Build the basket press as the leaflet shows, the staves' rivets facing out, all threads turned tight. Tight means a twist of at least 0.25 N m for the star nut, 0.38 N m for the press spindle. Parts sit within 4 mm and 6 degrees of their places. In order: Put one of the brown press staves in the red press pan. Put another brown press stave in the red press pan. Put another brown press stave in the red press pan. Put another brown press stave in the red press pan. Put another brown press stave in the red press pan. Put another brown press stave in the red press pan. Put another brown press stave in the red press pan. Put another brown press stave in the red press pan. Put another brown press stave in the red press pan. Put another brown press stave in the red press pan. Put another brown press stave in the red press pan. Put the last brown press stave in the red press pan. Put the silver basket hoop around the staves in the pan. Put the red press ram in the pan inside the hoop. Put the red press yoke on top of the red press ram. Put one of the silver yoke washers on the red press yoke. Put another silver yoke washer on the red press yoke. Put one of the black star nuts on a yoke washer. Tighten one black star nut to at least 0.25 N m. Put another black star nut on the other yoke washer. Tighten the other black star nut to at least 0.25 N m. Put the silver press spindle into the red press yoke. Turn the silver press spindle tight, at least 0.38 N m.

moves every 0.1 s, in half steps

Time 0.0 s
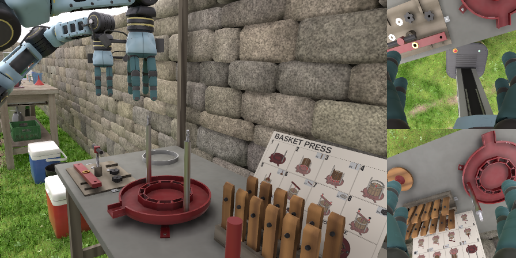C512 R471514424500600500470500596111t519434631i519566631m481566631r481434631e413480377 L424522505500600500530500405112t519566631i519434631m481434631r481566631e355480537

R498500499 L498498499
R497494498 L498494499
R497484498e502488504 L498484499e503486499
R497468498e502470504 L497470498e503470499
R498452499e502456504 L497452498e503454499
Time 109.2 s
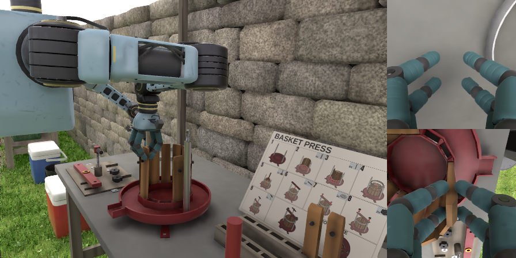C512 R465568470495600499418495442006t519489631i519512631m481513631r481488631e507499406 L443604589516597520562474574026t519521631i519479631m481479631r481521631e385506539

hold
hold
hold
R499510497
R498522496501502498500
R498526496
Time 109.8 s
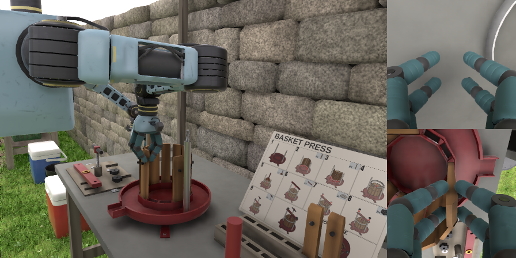C512 R465570470495600499418495443006t519489631i519512631m481513631r481488631e507500406 L443604589516597520562474574026t519521631i519479631m481479631r481521631e385506539

R498520496t500501499m500496498r500504498
Rt500501500i500499500m500499500r500501500
R499504497t500499500i500501500m500501500r500499500
Rt500497500i500504500m500503500r500497500
Rt500495500i500506500m500505500r500495500
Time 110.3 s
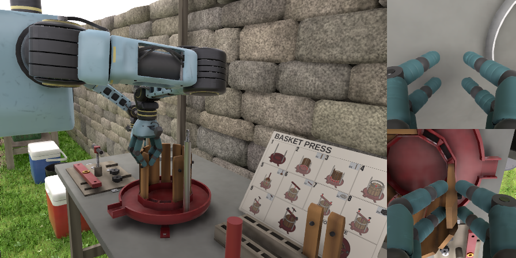C512 R465573470496600499418496443008t519488631i519513631m481514631r481487631e507502406 L443604589516597520562474574026t519521631i519479631m481479631r481521631e385506539

Rt500494500m500505500r500495500
Rm500502500
hold
R500498496
R503488499
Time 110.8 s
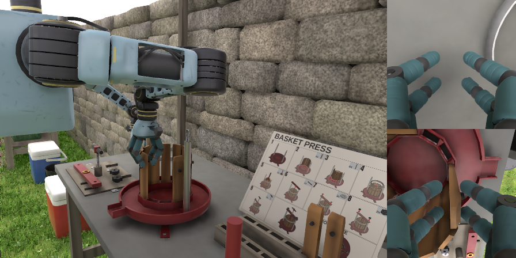C512 R465573470496600499418496443019t519482631i519518631m481518631r481482631e507502406 L443604589516597520562474574026t519521631i519479631m481479631r481521631e385506539

R504472500
R504440500
R507412492
R523416460
R545440422
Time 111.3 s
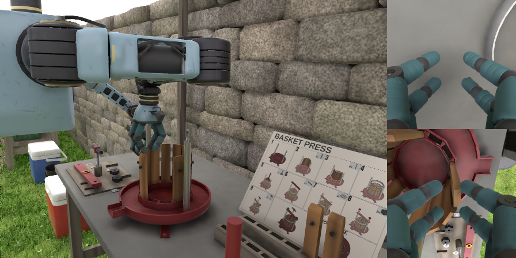C512 R467560467496600500418496443019t519482631i519518631m481518631r481482631e508496404 L443604589516597520562474574026t519521631i519479631m481479631r481521631e385506539

R568470385
R584490361498498499500
R597502355
R607506361e508494328
R624510379499500497500
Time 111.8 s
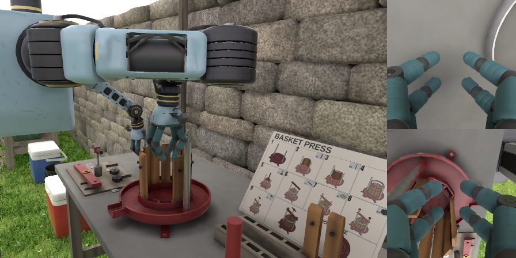C512 R486558441496600500418497442019t519482631i519518631m481518631r481482631e515494373 L443604588516597520562474574026t519521631i519479631m481479631r481521631e385506539

R640510400
R652512414
R662512422498500496500
R666514427
R670512431
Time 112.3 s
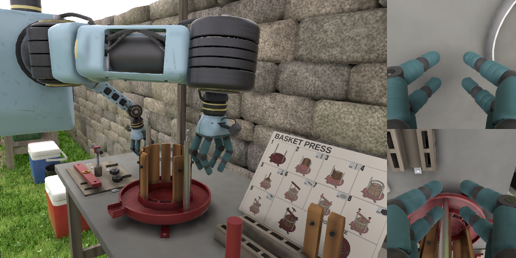C512 R517560425497600500418498442019t519482631i519518631m481518631r481482631e510494350 L443604589516597520562474574026t519521631i519479631m481479631r481521631e385506538

R671512434
R672514437
R673516439500500496500e506502513
R671520443e513500533
R668526444
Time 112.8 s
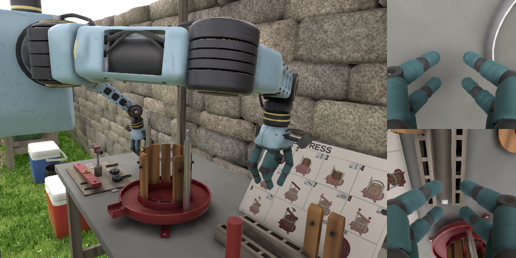C512 R552563413497600500418498442019t519482631i519518631m481518631r481482631e510495349 L443604588516597520562474574026t519521631i519479631m481479631r481521631e385506539

R661532447499500493500
R631530455
R597526468
R556514479
R526508487
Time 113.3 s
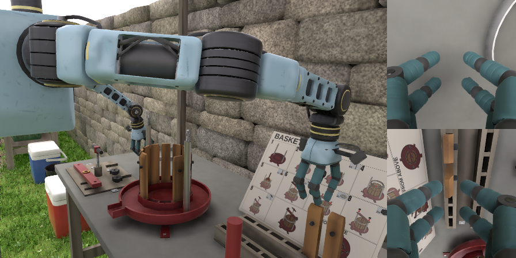C512 R574568406499600500418499442019t519482631i519518631m481518631r481482631e513498360 L443604589516597520562474574026t519521631i519479631m481479631r481521631e385506539

R508502493
hold
hold
hold
hold
hold
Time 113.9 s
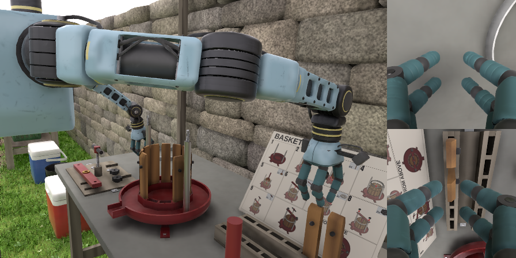C512 R575569405500600500418500442019t519482631i519518631m481518631r481482631e513498361 L443604589516597520562474574026t519521631i519479631m481479631r481521631e385506539

R497500501
hold
hold
R498498499
R498498499
hold
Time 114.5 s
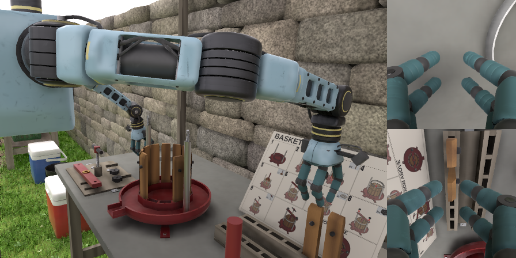C512 R574569405500600500418500442019t519482631i519518631m481518631r481482631e513498361 L443604589516597520562474574026t519521631i519479631m481479631r481521631e385506539

hold
R497514498
R498532496
R498548496
R498554496
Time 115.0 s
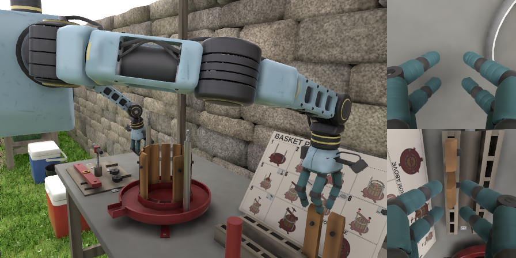C512 R574574405500600500418500442019t519482631i519518631m481518631r481482631e513500362 L443604588516597520562474574026t519521631i519479631m481479631r481521631e385506539

R498546499
R497536498t500504500i500495500m500495500r500505500
hold
Rt500504500i500495500m500495500r500505500
R498502499t500504500i500495500m500495500r500505500
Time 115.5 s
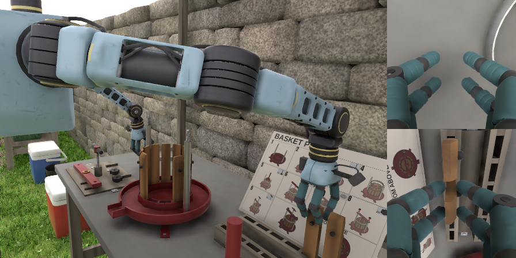C512 R574580405500600500418500442010t519486631i519513631m481513631r481486631e513503363 L443604588516597520562474574026t519521631i519479631m481479631r481521631e385506539

Rt500504500i500495500m500495500r500505500
Rt500499500i500498499m500499499r500502499
Rt500502498i500494497m500495497r500506497
hold
Rt500503499i500496498m500495498r500505498
hold
